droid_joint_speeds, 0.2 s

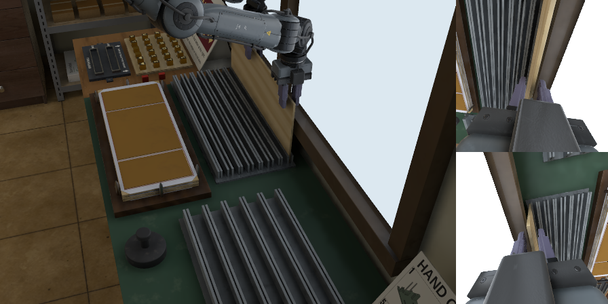R joints 37 -1 -16 37 -27 -71 129, 582 -138 201, 0 0 -100, -100 -2 0, 27. L joints 33 -12 -4 40 25 -72 76, 579 136 202, 0 0 -100, 100 1 0, 27. Torso joints 757. Base. Camera 57 -1245 1021, 23 74 -64, 95 -30 0

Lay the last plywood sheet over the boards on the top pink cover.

[0.00, 0.00, 0.01, 0.00, 0.02, 0.00, 0.02, 1.00, 0.03, 0.00, 0.01, -0.05, -0.01, 0.02, 0.01, 1.00, 0.000, 0.000, 0.000, 0.00]
